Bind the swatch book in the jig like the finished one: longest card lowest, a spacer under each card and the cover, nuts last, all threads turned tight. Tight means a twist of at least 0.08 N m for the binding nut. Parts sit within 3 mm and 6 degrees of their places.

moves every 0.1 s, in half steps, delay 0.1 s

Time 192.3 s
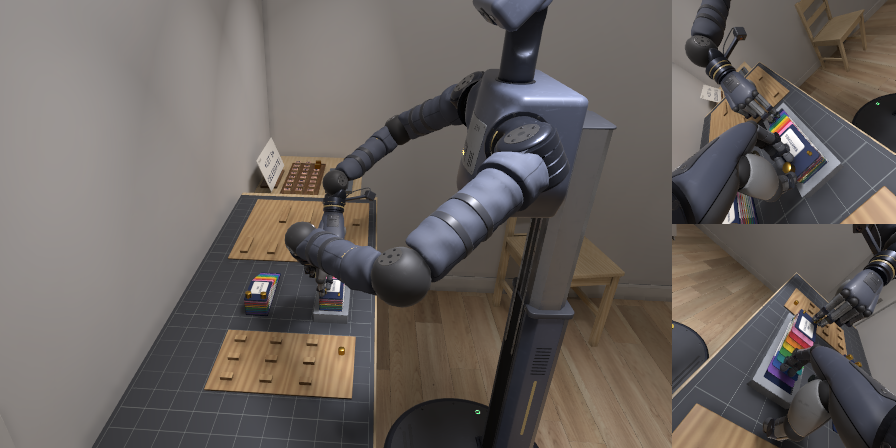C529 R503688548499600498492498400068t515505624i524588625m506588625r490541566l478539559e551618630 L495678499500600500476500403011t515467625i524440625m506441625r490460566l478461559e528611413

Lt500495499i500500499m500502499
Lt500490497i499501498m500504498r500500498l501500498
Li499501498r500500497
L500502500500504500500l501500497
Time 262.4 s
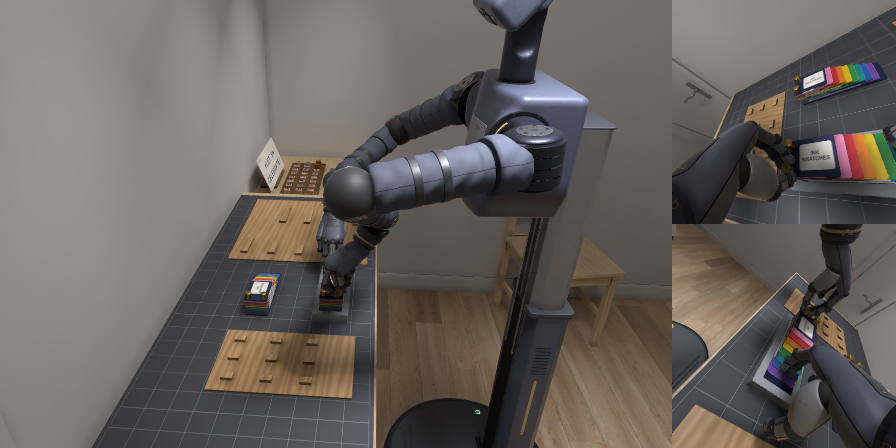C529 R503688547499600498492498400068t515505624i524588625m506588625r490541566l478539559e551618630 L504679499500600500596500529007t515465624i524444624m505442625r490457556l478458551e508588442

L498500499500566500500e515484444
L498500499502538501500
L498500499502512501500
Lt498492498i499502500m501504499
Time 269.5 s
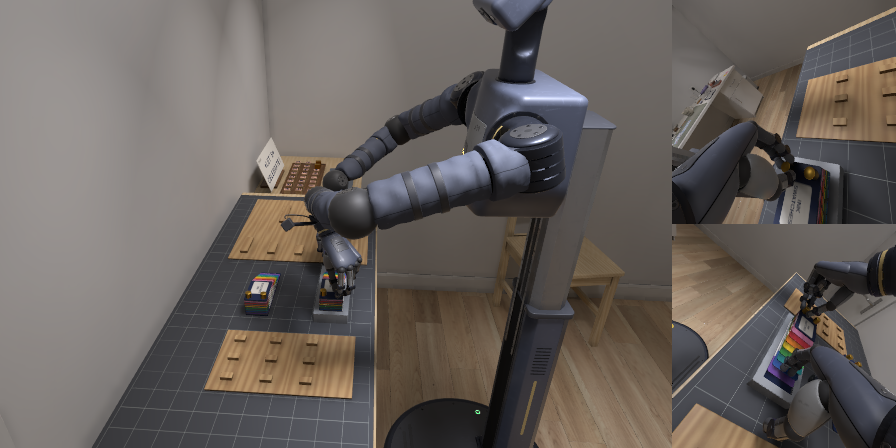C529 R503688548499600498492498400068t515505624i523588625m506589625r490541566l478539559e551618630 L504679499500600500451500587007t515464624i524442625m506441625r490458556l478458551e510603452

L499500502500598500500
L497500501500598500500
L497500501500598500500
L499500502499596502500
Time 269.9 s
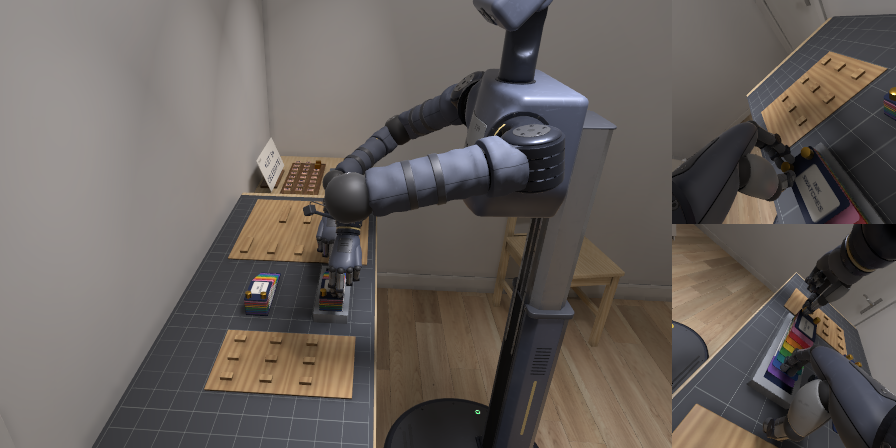C529 R503688547499600498492498400068t515505624i523588625m506589625r490541566l478539559e551618630 L504679499500600500524500597007t514464624i524442625m506441625r490458556l478458551e508596455

Rm500501501 L500502500500596500500e497472478
Rm500501502 L498502499500598500500e505496449
L498500499500598500500e506490439
L498500499500598500500
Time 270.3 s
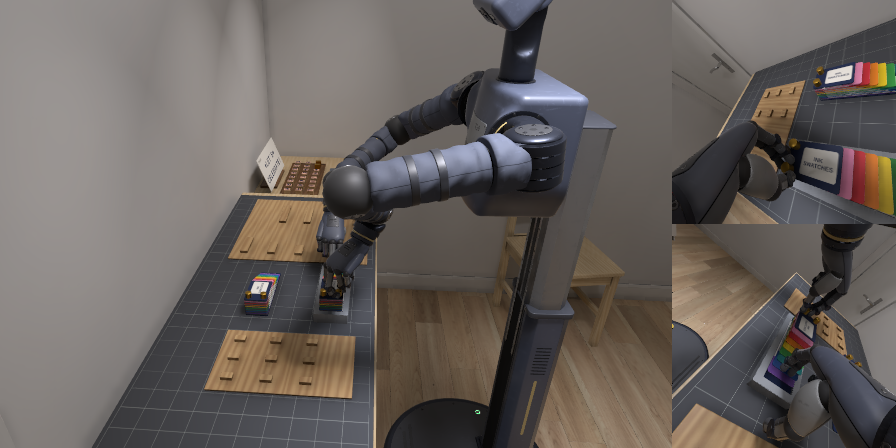C529 R503688547499600498492498400068t515505624i523588625m506588625r490541566l478539559e551618630 L504679499500600500583500555007t514464624i524443625m506441625r490458556l478458551e507591448

L497500501500596500500
L499500502500584500500e510468444
L499500502502566501500e517494436
Rm500502501 L498500499502536501500e514504452
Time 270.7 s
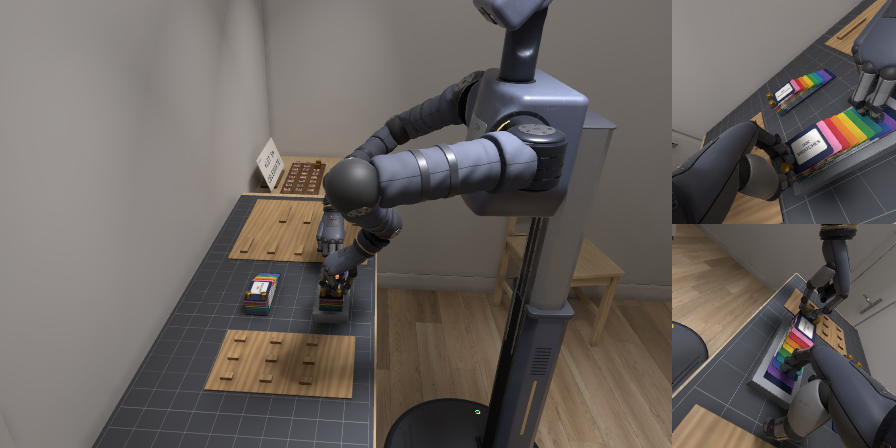C529 R503688547499600498492498400068t515505624i523588625m506588626r490541566l478539559e551618630 L504679499500600499600500491007t514464624i524443625m506441625r490458556l478458551e509583437

L497500501500512500500t501491497i499503499r500499500
Rm500503501 Lt500490497i499505499m501505498
hold
Rm500503501 Lt500492498i499504499m500503499
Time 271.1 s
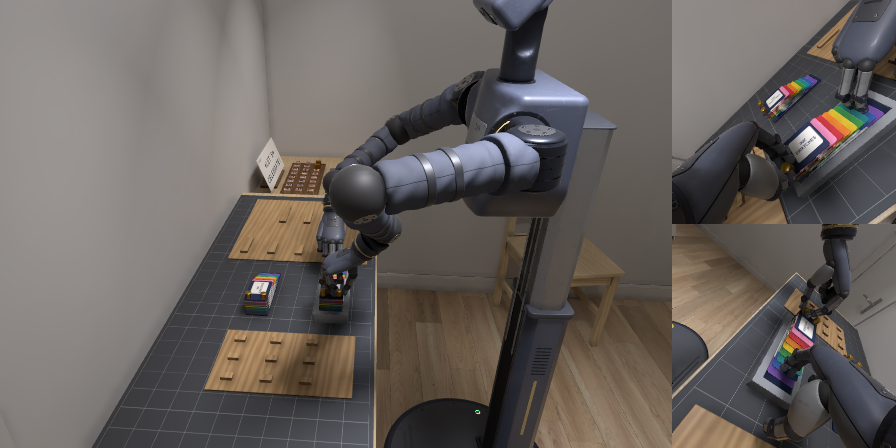C529 R503688547499600498492498400068t515505624i523588625m506588625r490541566l478539559e551618630 L504679499500600499598500481007t515464624i524443625m506442625r490457556l478458551e511583431

Lt500497499i500501499m500501499
Lt500501500i500499500m499499500
Lt500502500i500497500m500497500
Lt500503500i500496500m500496500
Lt500504500i500496500m500495500
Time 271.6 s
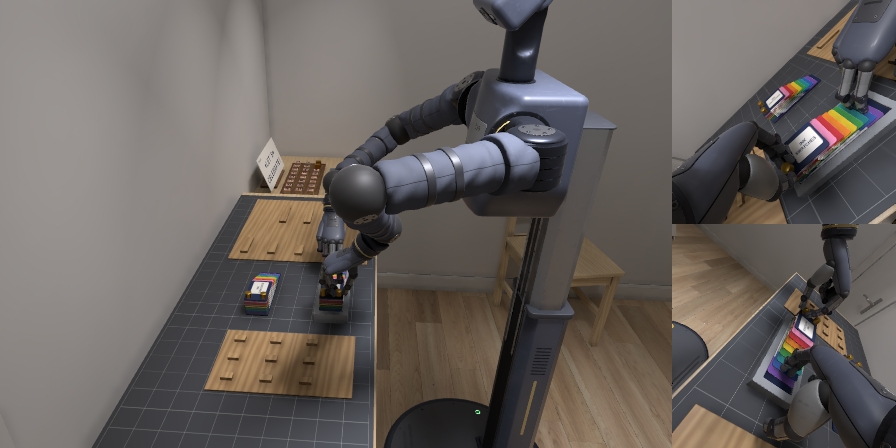C529 R503688547499600498492498400068t515505624i523588625m506588625r490541566l478539559e551618630 L504679499500600499598500480010t515466624i524441625m505442625r490457556l478458551e511584431

Li500497500m500494500
Lm500494501
Lm500493501
hold
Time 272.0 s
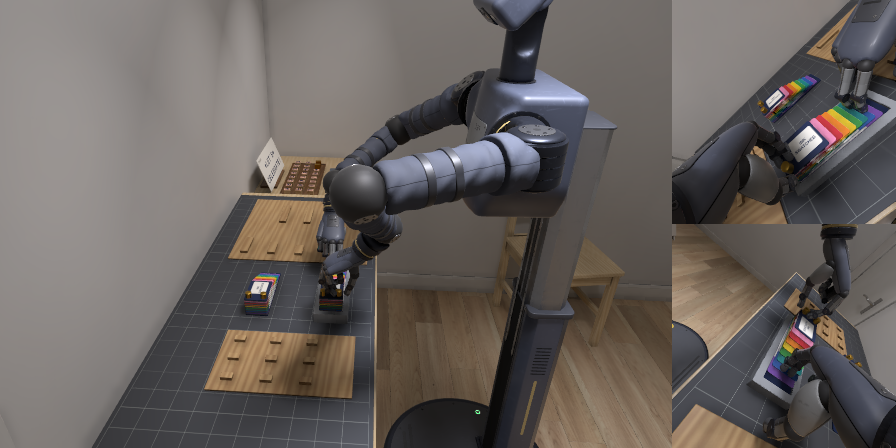C529 R503688547499600498492498400068t515505624i523588625m506588625r490541566l478539559e551618630 L505679499500600499598500480017t515470624i524437625m505440624r490457556l478458551e511584431

Rm501503501 L495500503500494500500m500493502
L495500503502472501500m500493502
L492502504503446499500m500492502
L493504502501422498500
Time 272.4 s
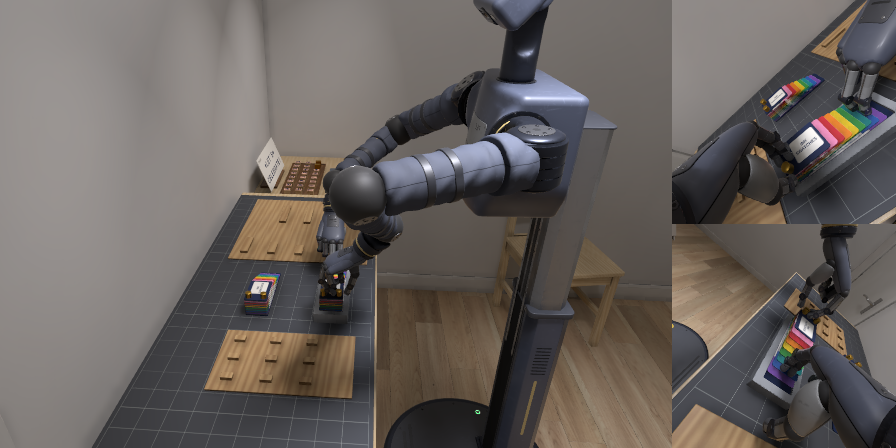C529 R503688547499600499492498400068t515505624i523588625m506588625r490541566l478539559e551618630 L505678499499600500599501489018t515470624i524437625m505437624r490457556l478458551e510585432

Rm500503501 L496504501498406499500m501495501
L498500499498400499500i500499500m501502500r500502502l500501502
L499494497499400497500m501504500r500502503l500502504e499538552
L498492499501400498500r500502503e498522550
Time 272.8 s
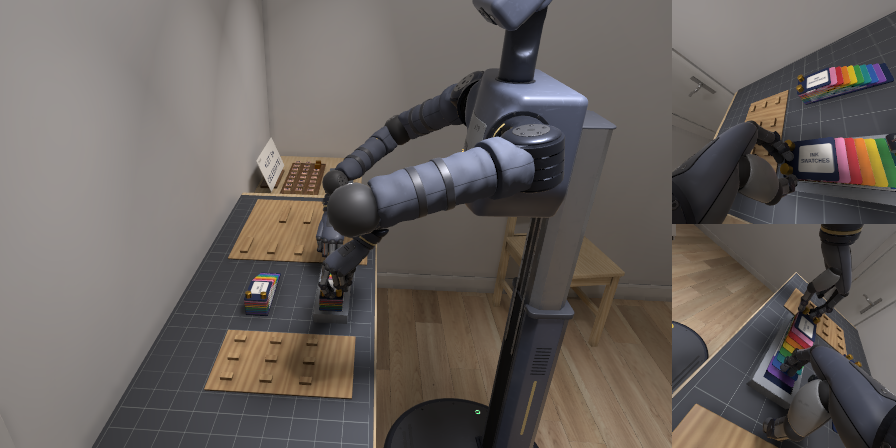C529 R503688548499600498492498400068t515505624i523588625m507589625r490541566l478539559e551618630 L504679500500600500586500552021t515470624i524437625m506432626r490458556l478458551e510597442

L498494499500402500500t500501500r500501506l500500503e497512546
L498498499498402499500l501500503e494496542
Rm500502501 L498498499498402499500r500500504e493486540
L496498499500402500500i500499500r500500502e497494522
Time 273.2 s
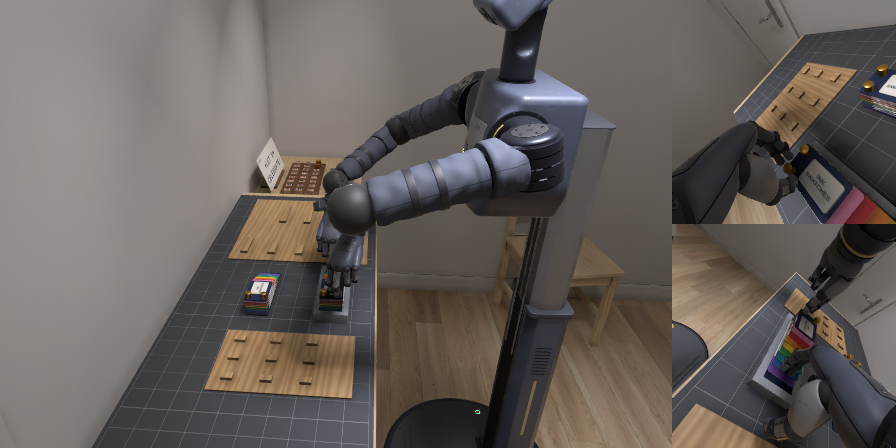C529 R503688548499600498492498400068t515505624i523588625m506589625r490541566l478539559e551618630 L504677499500600500527500596020t515471624i524436625m506435626r490460563l478460556e509599452

Rm500502502 L496500499500402500500r500500502l500500502
L499502497501402498500r500500502
Rm500501502 L499502496501402498500
L497500495500402500500l501501501
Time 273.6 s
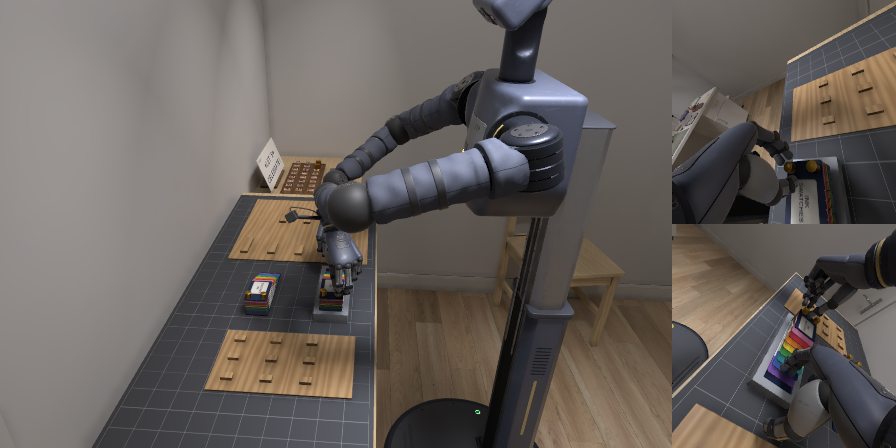C529 R503688548499600498492498400068t515505624i523588625m506589625r490541566l478539559e551618630 L504677499500600500453500588021t515471624i524435625m506435626r490460565l478460558e509601453

L499502497500402500500
L501502498502404501500
L499500497502404501500
L499500497500402500500
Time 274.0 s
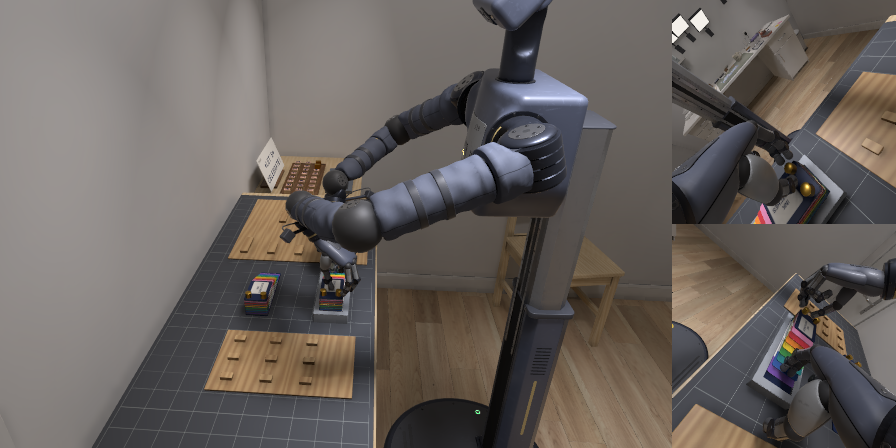C529 R503688547499600498492498400068t515505624i523588625m506588626r490541566l478539559e551618630 L504677499500600500406500533021t515471624i524435625m506435626r490460566l479461559e512606444

L501502498500402500500
L501504498500402500500
L501508498500402500500
L501508498502402501500
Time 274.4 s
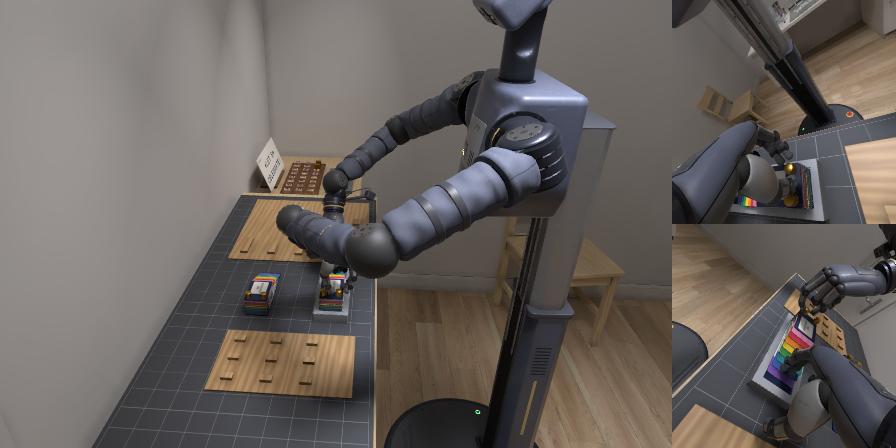C529 R503688547499600498492498400068t515505624i523588625m506588626r490541566l478539559e551618630 L504677499500600500409500459021t515471624i524435625m506435626r490460566l479461559e518610428

L500508500502406501500
L500506500502418501500
L502502501500434500500
L501500503500462500500
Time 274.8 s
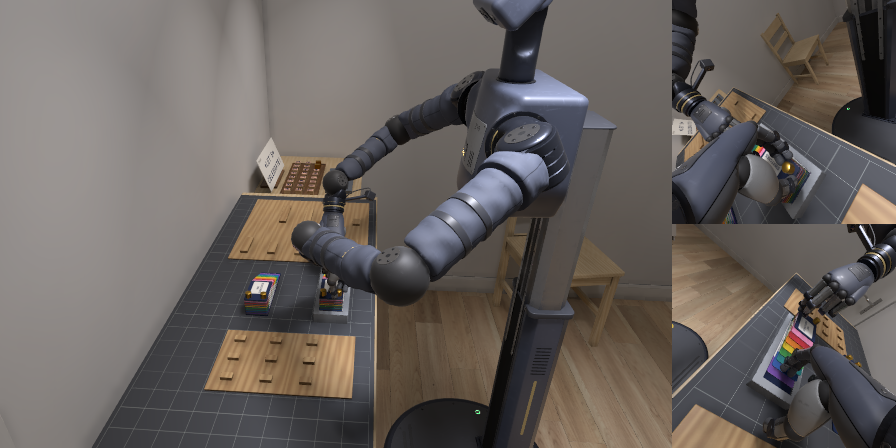C529 R503688547499600498492498400068t515505624i523588625m506588626r490541566l478539559e551618630 L504679498500600500456500410021t515471624i524435625m506435626r490460566l479461559e528611413

Rm500503500 L499500502
hold
hold
Lt500496500i500504500m500505500
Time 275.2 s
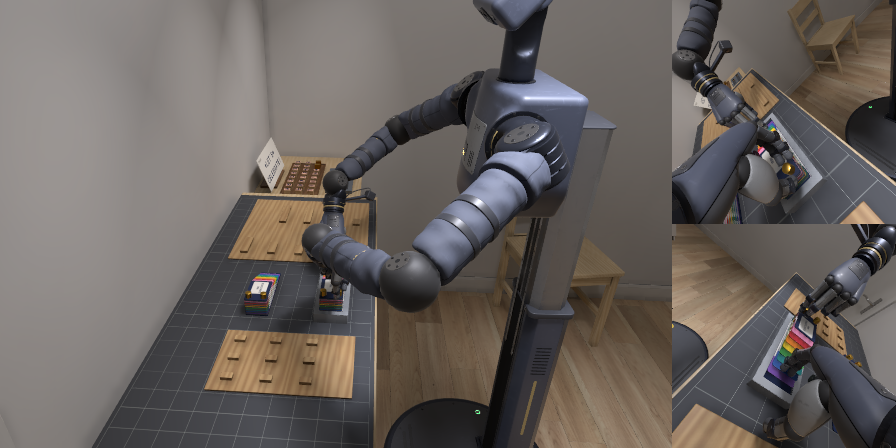C529 R503688547499600498492498400068t515505624i523588625m506589625r490541566l478539559e551618630 L504679499500600500472500404021t515471624i524435625m506435626r490460566l479461559e530611409

Lt500495500
Ri501500501m500502502 Li500505500m500506500
Lt500496500i500505500m500505500
Lt500499500i500503500m500501499
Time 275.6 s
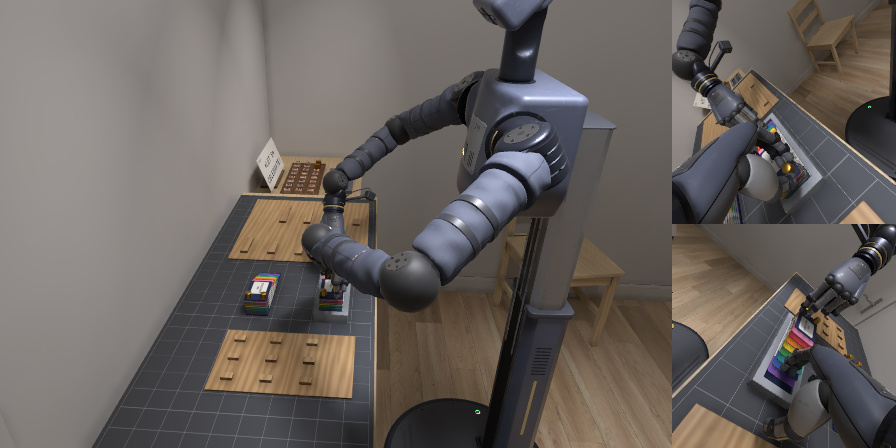C529 R503688547499600498492498400068t515505624i523588625m506589625r490541566l478539559e551618630 L504679499500600500472500404013t515467624i524439625m506440626r490460566l479461559e530611409

Lt501496498i499501499m500502498r500500499
Rm499502501 L500502500500504500500t501493498m500503498r500500497l500500497
L498502499500526500500t501492498i499501499l501500497
L498500499500554500500r500500497
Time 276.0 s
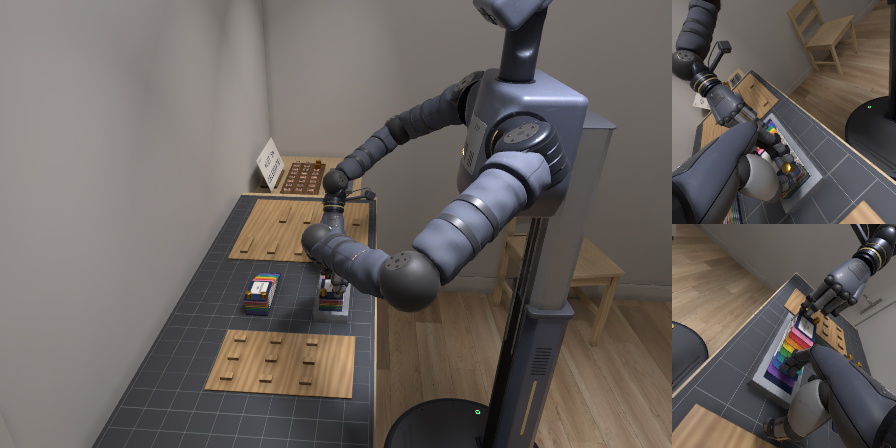C529 R503688547499600498492498400068t515505624i524588626m506588625r490541566l478539559e551618630 L504679499500600500471500404010t515466624i523441625m506441625r490460565l479461559e530611410

Ri500500499 L497500501500578500500t500494498i500503499r500500497l501499498
L497502501498592499500m500504498l500500498
L497502501498598499500r500500497l500500498
L497500501500598500500t499493498r500500497l500500498
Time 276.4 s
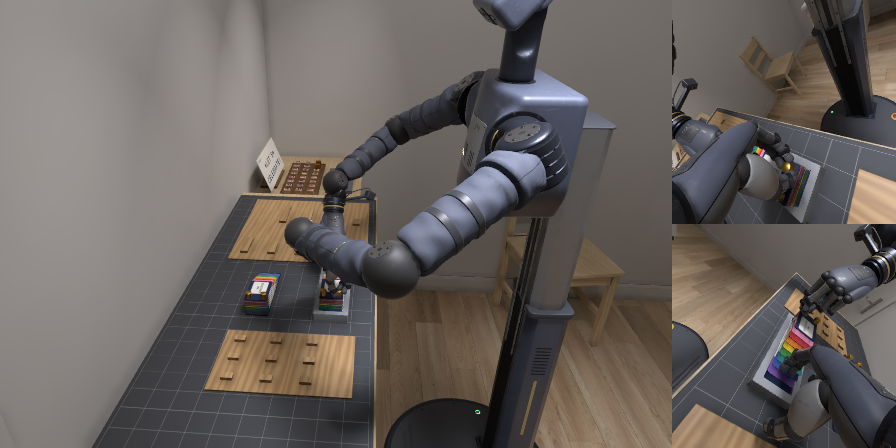C529 R503688547499600498493498400068t515505624i524588625m506588625r490541566l478539559e551618630 L504679499500600500426500433009t516465624i523441625m506442625r490460561l479460555e523611421

L498500499500598500500t499494498l500499498
L498500499500598500500t499493498r500499498l500499498
Rm500502501 L497500501498598499500t499494498r500499498l500499498
L497500501497598501500m500503499
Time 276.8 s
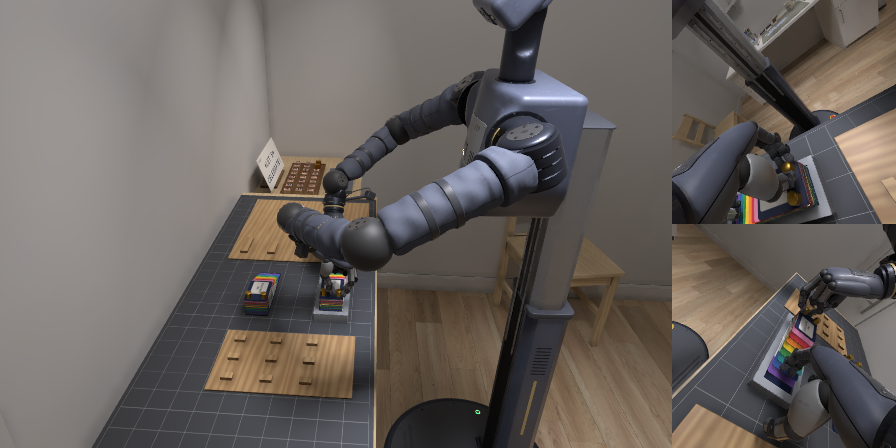C529 R503688547499600498493498400068t515505624i524588625m506589625r490541566l478539559e551618630 L504679499500600501400500502009t516465624i524441625m506442625r490460559l479460553e515609438

L497500501500598500500r500499499l500499499
Rm501501502 L497500501500598500500
L497500501500598500500
L497502501500598500500t499493498m500505498r499499499
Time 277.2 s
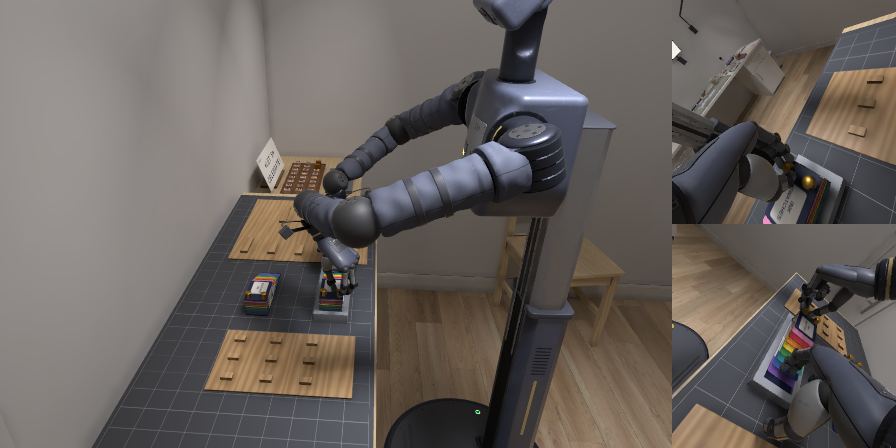C529 R503688547499600498493498400068t515505624i524588625m506589625r490541566l478539559e551618630 L504679499500600500428500570009t515465624i524441625m506441625r490459557l478459551e511605450

L497502501500598500500t500492498i499504499m500506498
L497500501499598502500r500499499
L497500501500598500500r500499499
L497502501500598500500
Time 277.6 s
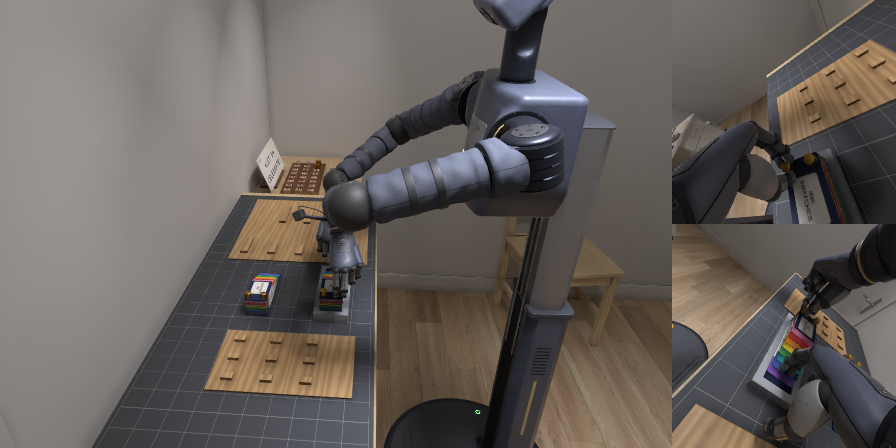C529 R503688547499600498492498400068t515505624i524588625m506588626r490541566l478539559e551618630 L504679499500600500495500600008t514465624i523441625m507441625r490458556l478458551e509599454

Rm500502501 L497502503500598500500
L497502501500598500500e496468475
L497500501503598499500e504490451
L497500503503598499500e506490437
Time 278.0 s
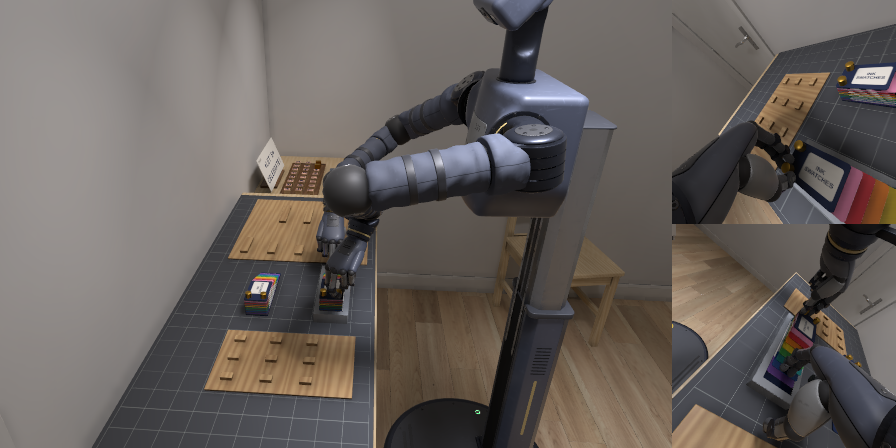C529 R503688547499600498492498400068t515505624i524588625m506588626r490541566l478539559e551618630 L504679499500600499565501576009t514465624i523442625m507442625r490457556l478458551e507591452

L497502503502598501500
Rm500502501 L499500502502596501500t501490497i500502500
L499500502500584500500
Rm500503501 L499500502500566500500e513482448
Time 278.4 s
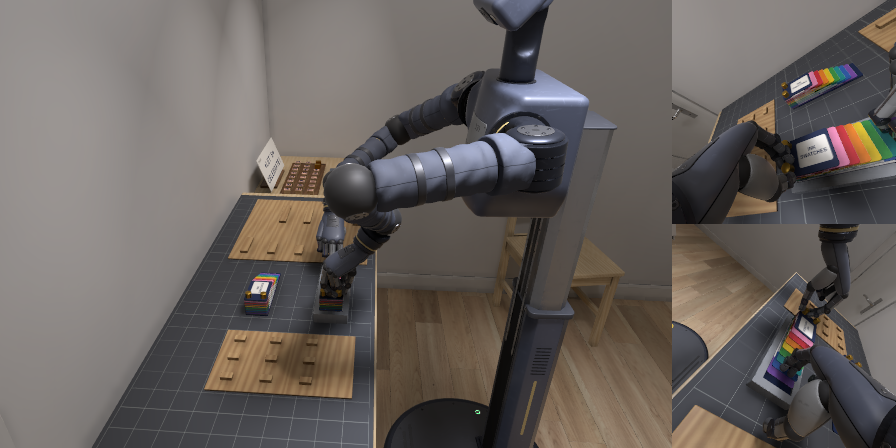C529 R503688547499600498492498400068t515505624i524588625m506587625r490541566l478539559e551618630 L504679499500600500599500512009t514466624i523442625m507442625r490457556l478458551e508585439

L499500502500536500500
hold
hold
L499502504501500498500
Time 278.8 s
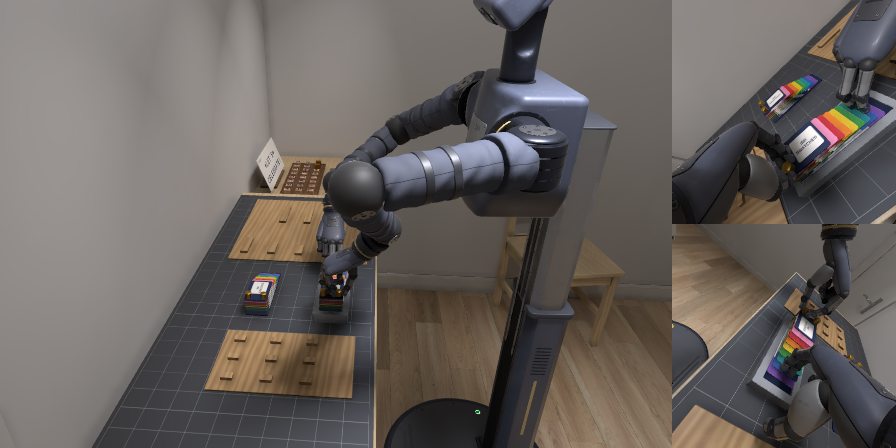C529 R503688547499600499492499400067t515505624i524588625m506587625r490541566l478539559e551618630 L504679499499600499598500481008t515465624i524442625m506443625r490457556l478458551e510582433

hold
Rm500503501
Lt500493498m500503499
Lt500498499i500501499m500501499
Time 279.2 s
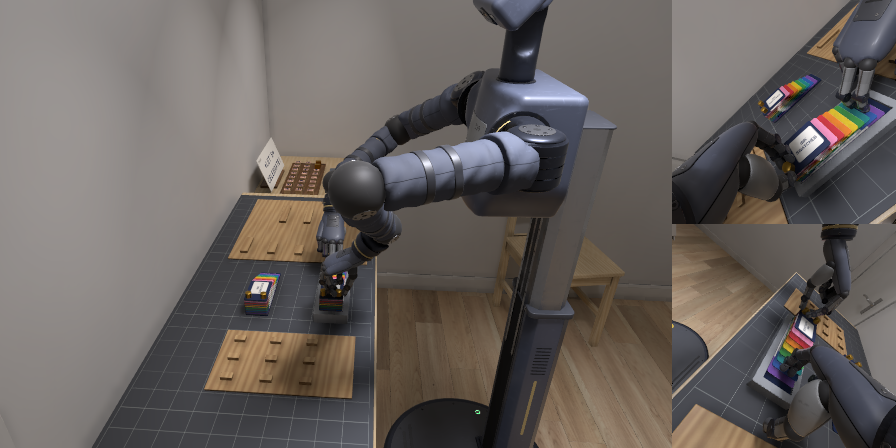C529 R503688547499600499492498400068t515505624i524588625m506588625r490541566l478539559e551618630 L504679499500600500598500480008t515465624i524442625m506443625r490457556l478458551e510582432

Lt500501500i500499500m500499500
Lt500502500i500498500m500497500
Lt500503500i500496500m500496500
Lt500504500i500495500m500494500
L497500503t500503500
Lm501494501
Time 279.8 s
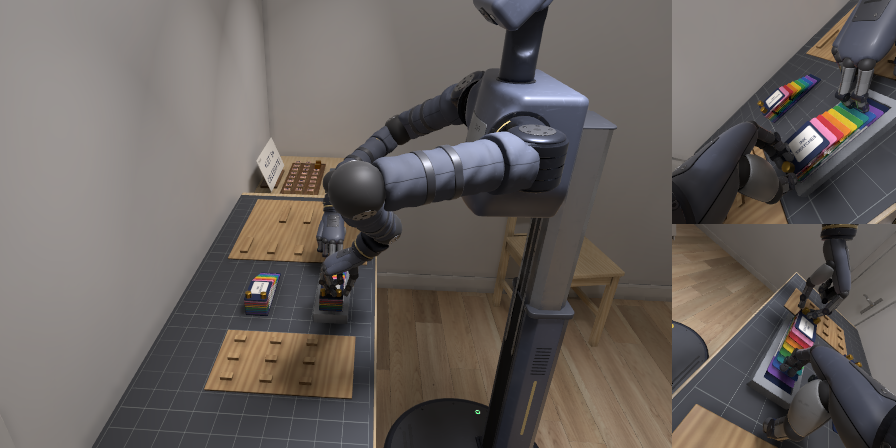C529 R503688547499600499492498400068t515505624i524588625m506588625r490541566l478539559e551618630 L505679499500600500598500480015t515469624i524437625m506442624r490457556l478458551e510582432

L494500504500494500500m501494501
L494502504502470501500m501493501
L494502504502444501500
Rm501504502 L494502504501422498500m501493502
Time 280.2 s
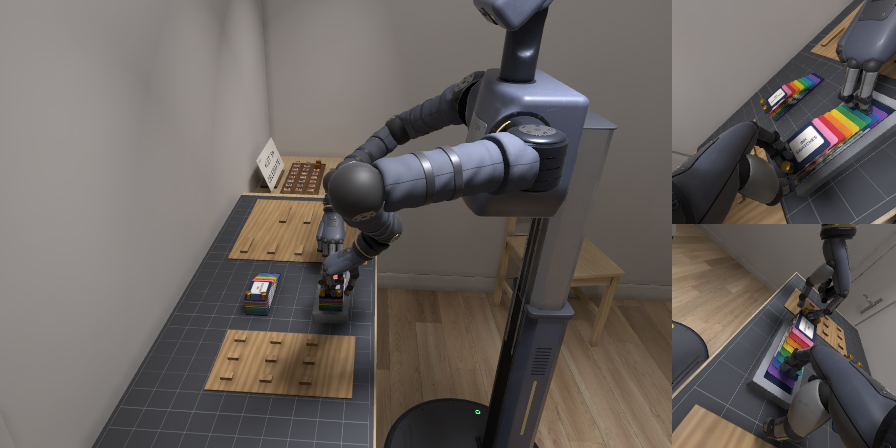C529 R503688547499600499492499400068t515505624i524588625m506588625r490541566l478539559e551618630 L505679499499600500599501488018t515470624i524435625m506440624r490457556l478458551e510584433

L493502502501406498500m500494502
L497500501499398497500r500500501l500500501
L499496497498398499500m499501500r500501501
Rm500502501 L499494497498400499500m500503499l500501501e499528548
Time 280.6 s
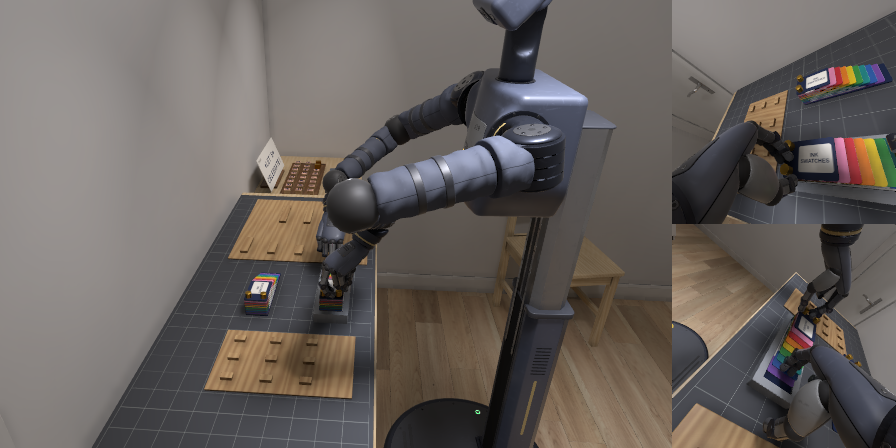C529 R503688548499600498492498400068t515505624i524588625m507589625r490541566l478539559e551618630 L504679500500600501586500551021t515470624i524437625m507433626r490457556l478458551e509595442

L499494497498400499500r500500503l501502503e498514544
L498496499500400500500r500501504l500501502e497504539
L498500499501402498500l501502503e496494532
L496500499501402498500r500503504l501501505e494486523
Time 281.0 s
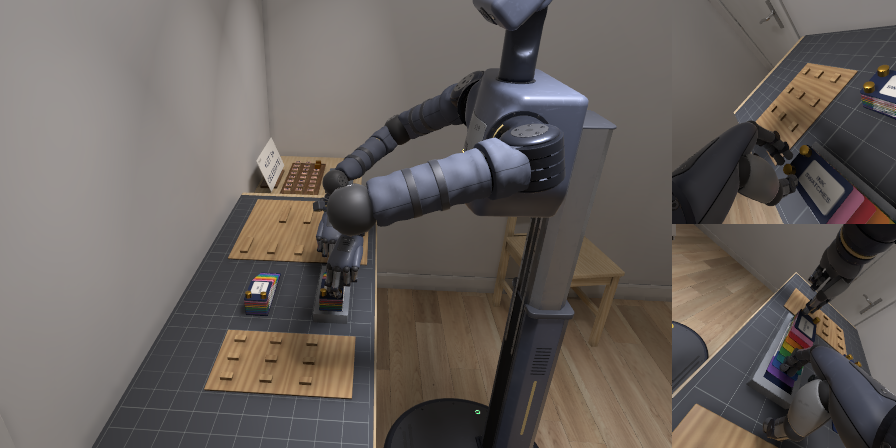C529 R503688548499600498492498400068t515505624i524588625m507589625r490541566l478539559e551618630 L504677499500600500526500596020t515471624i524435625m507435625r490458559l478460554e509600451

L498500499500402500500
L496500499500402500500r500501503
L499500497501402498500
L499500496500402500500l500500501
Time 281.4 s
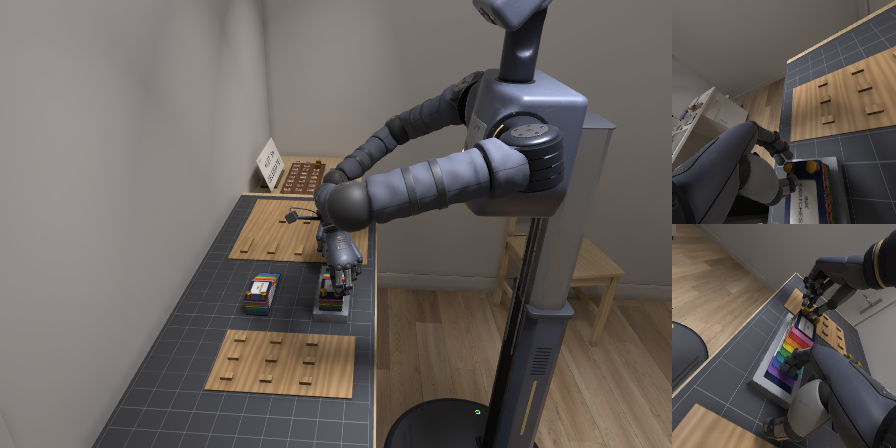C529 R503688548499600498492498400068t515505624i524588625m507589625r490541566l478539559e551618630 L503677499500600500453500588020t515471624i524435625m507435625r490461564l479461558e509601453

L499502496500404500500t500501500r500499501e510516459
Rm499502501 L499502497500404500500r500499501
L499502497500402500500r500499501
L499500497502402501500
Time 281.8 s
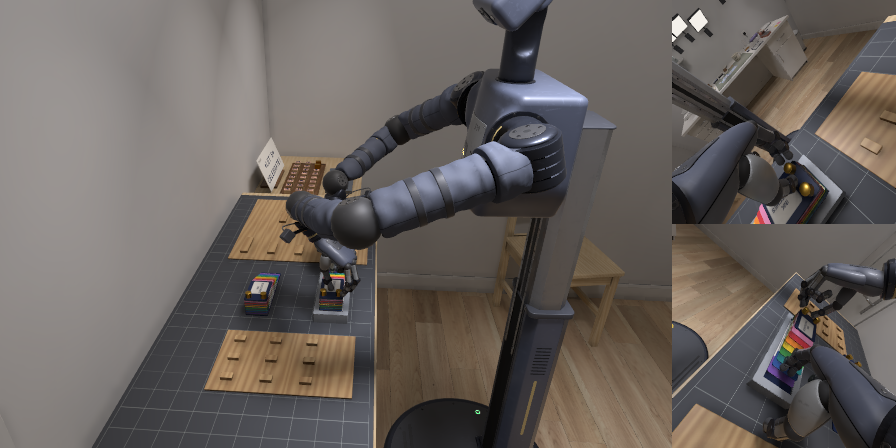C529 R503688548499600498492498400068t515505624i524588625m506589625r490541566l478539559e551618630 L503677499500600500406500533021t515471624i524435625m507435625r490460565l478461559e512605444

L499500497502402501500r500500501e532522422
L501504498500402500500
L501508498500402500500
L501508498502402501500
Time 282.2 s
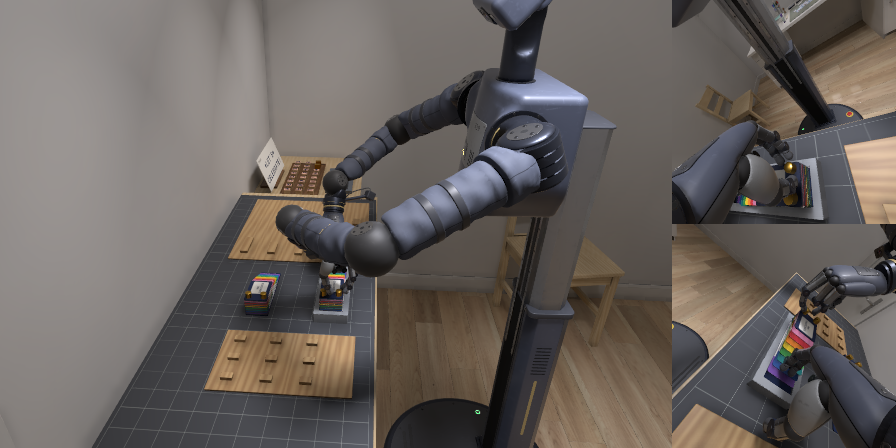C529 R503688547499600498493498400068t515505624i524588625m506588625r490541566l478539559e551618630 L504678499500600499409500459021t515471624i524435625m507435625r490460566l479461559e518609428

L500508500502406501500
L502506501502418501500
Rm500502501 L502502501502434501500
L500500500500462500500
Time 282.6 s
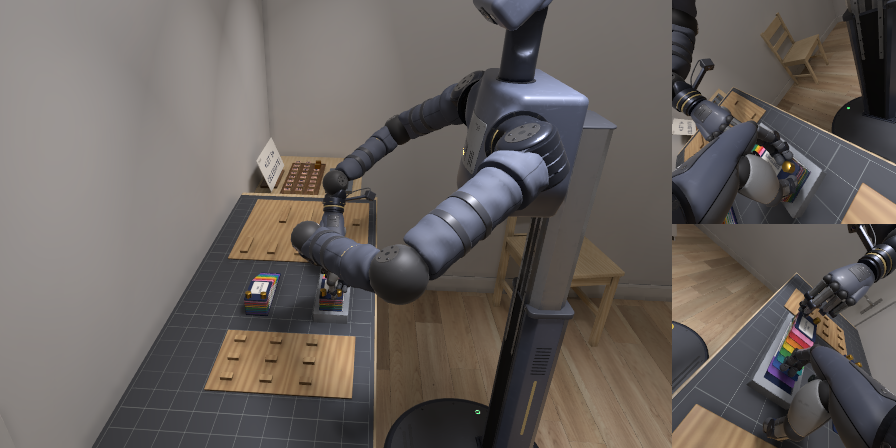C529 R503688547499600498493498400068t515505624i524588625m506588625r490541566l478539559e551618630 L504679498500600500456500410021t515471624i524435625m507435625r490460566l479461559e528611413

Rm501502502 L499500502500488500500
hold
hold
Lt500496500i500504500m500504500
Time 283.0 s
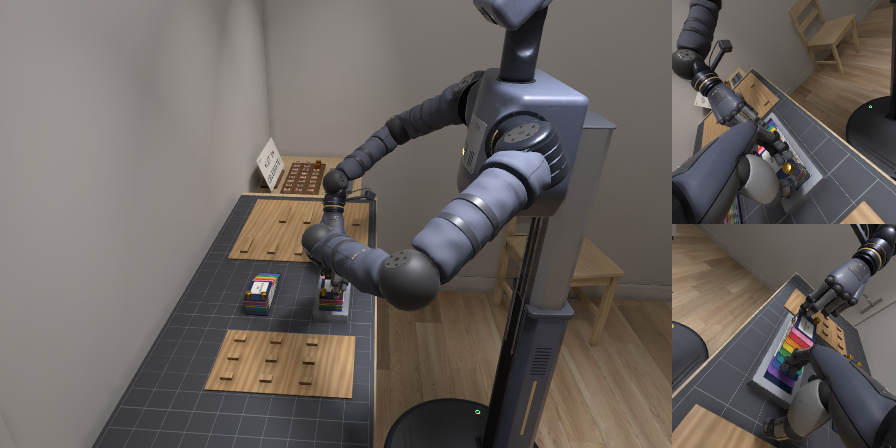C529 R503688547499600498492498400068t515505624i524588625m507588625r490541566l478539559e551618630 L504679499500600500472500404021t515471624i524435625m507435625r490460566l479461559e530610409

Lm500505500
Lt500496500i500505500m500505500
Lt500496500i500505500m500505500
Rm500503501 Li500504500
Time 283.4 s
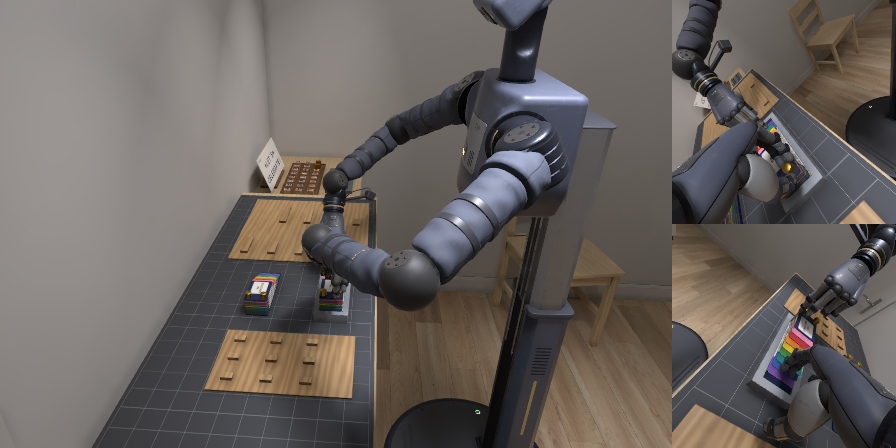C529 R503688547499600498492498400068t515505624i524588625m507588626r490541566l478539559e551618630 L504679499500600500472500404013t515468624i524439625m507440625r490460566l479461559e530610409

Lt499500500i500501500m500501500
Lt500496499i499502499m500502499r500500499
Lt501491497i499503498m499504498r500500497l501499498
L499502497500504500500t501489496i499505498m499505497
L498502499500526500500r500500497l501500497
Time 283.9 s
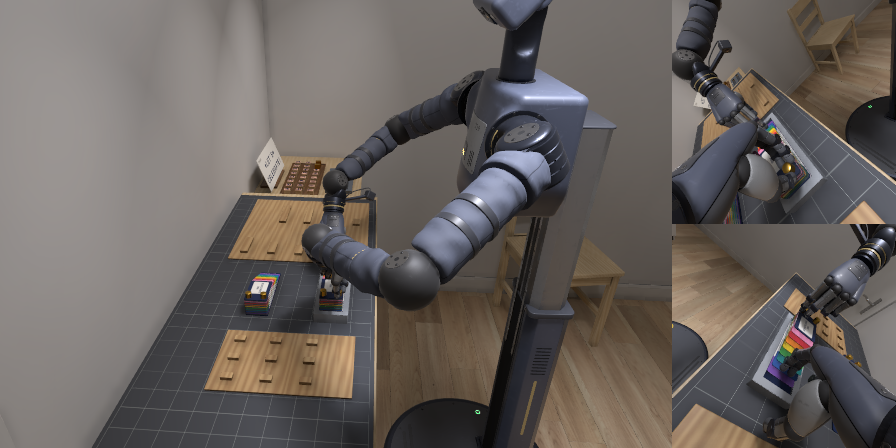C529 R503688547499600498492498400068t515505624i524588625m507588625r490541566l478539559e551618630 L504679499500600500472500404010t515466624i524442625m506442625r490460565l479461559e530610409

Rm499502501 L498502499500550500500i499506498m500506497r500500497l500500498
L496502499498572499500m500505498r500500497l500500498
L496500501498586499500t500491498r500500497l500500498
L497500501500592500500r500500497l501499498
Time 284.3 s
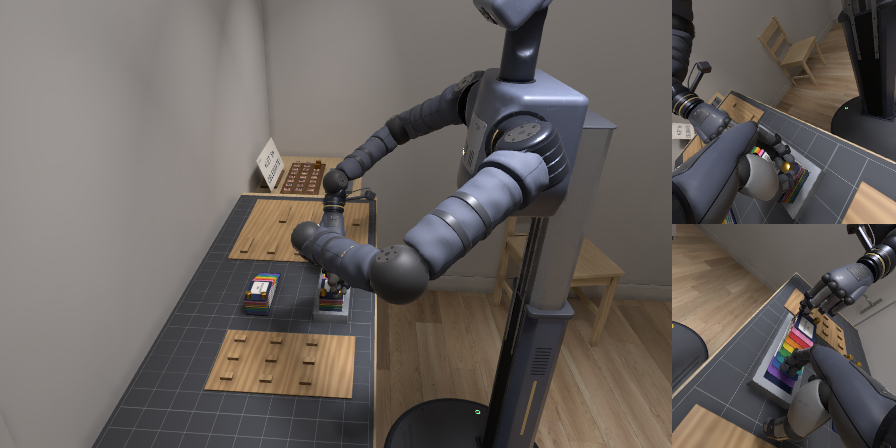C529 R503688547499600498492498400068t515505624i524588625m506588625r490541566l478539559e551618630 L504679498500600500441500419007t516464623i524442625m506442625r490460561l479460556e526611416

Rm500502501 L497500501500592500500
L497500501500592500500t499491497r500499498l500499498
L497500501500592500500
L497500501498592499500
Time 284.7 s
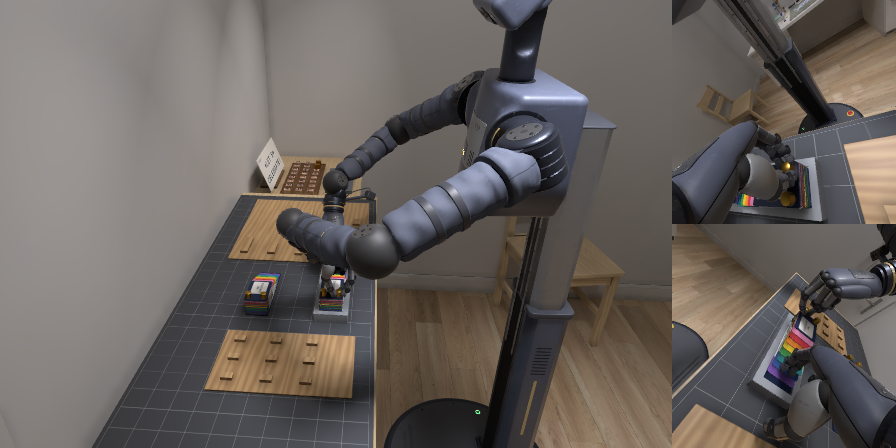C529 R503688547499600498493498400068t515505624i524588625m506588625r490541566l478539559e551618630 L504679499500600501403500476007t516465624i524442625m506443625r490460558l479459553e517610432

L497500501498592499500t498491497r499499499l500499498
L497500501500592500500
L497500501500592500500
L497500501499592502500m500505498r500499499
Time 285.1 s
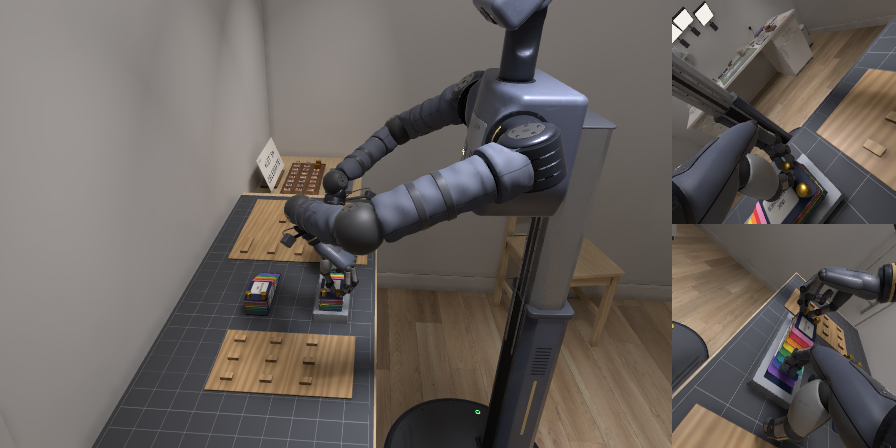C529 R503688547499600498493498400068t515505624i524588625m506589625r490541566l478539559e551618630 L504679499500600500411500545007t516464624i524442625m506442625r490459557l478458551e512607446

L497500501500592500500
L497500501500592500500
L497500501500590500500
Rm501502501 L497500501500578500500
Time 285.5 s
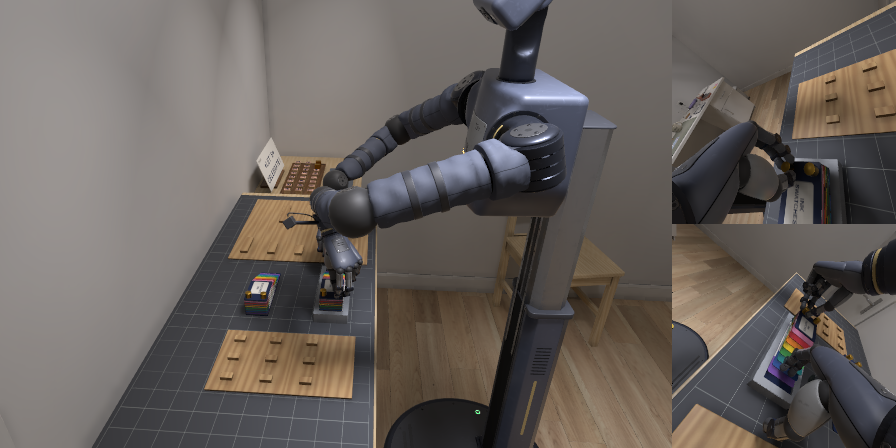C529 R503688547499600498492498400068t515505624i524588625m506589625r490541566l478539559e551618630 L504679499500600500462500592007t515464624i524442625m506442625r490458556l478458551e510602453

L497500501500560500500
L497500501500534500500
Rm500501501
hold
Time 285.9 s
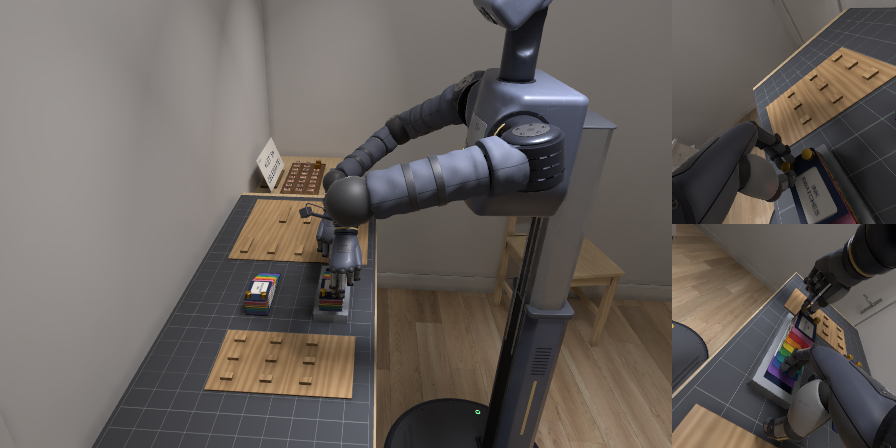C529 R503688547499600498492498400068t515505624i524588625m507589625r490541566l478539559e551618630 L504679499500600500506500600007t516464624i524442625m506442625r490458556l478458551e508598455

hold
Lt499496499i499503499m500503499
Lt499500500i500501500m500501500
Lt500501500i500498500m500498500
Lt500503500i500497500m500497500
Rm500501502 Lt500504500i500496500m500496500
Lt500505500i500495500m500495500r500501502l500501501
